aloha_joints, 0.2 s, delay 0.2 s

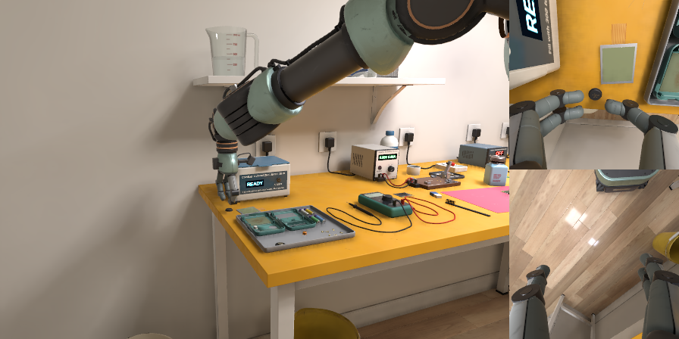R joints 25 0 83 0 -108 -90, 544 -237 -6, 0 0 -100, 0 100 0, 126, tips 0 -75 146, 12 74 147, -12 74 147. L joints 18 60 51 56 -86 13, 401 710 25, 1 0 -100, -69 -72 -1, 26, tips 0 22 129, 12 -21 130, -12 -21 130. Torso joints 711. Camera -399 257 327, 89 41 -22, 42 -91 -1
[0.308, 1.051, 0.888, 0.983, -1.495, 0.225, 0.21, 0.000, 0.022, 0.129, 0.012, -0.021, 0.130, -0.012, -0.021, 0.130, 0.437, -0.001, 1.442, -0.002, -1.878, -1.572, 1.00, 0.000, -0.075, 0.146, 0.012, 0.074, 0.147, -0.012, 0.074, 0.147, 0.711]

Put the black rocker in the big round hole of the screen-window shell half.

[0.312, 1.045, 0.884, 0.971, -1.495, 0.220, 0.21, 0.000, 0.022, 0.129, 0.012, -0.021, 0.130, -0.012, -0.021, 0.130, 0.437, -0.001, 1.442, -0.002, -1.878, -1.572, 1.00, 0.000, -0.075, 0.146, 0.012, 0.074, 0.147, -0.012, 0.074, 0.147, 0.711]
